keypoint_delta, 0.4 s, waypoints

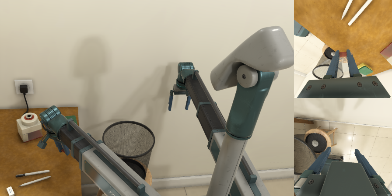R 268 1093 1428, 0 100 0, 98 0 18, 80. L -249 1086 1058, 11 97 22, -90 1 44, 23. Camera 1917, 6 59 81, 100 -10 0

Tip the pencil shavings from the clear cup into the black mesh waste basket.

R500500500500500500500500500 L581503524477506458474506493
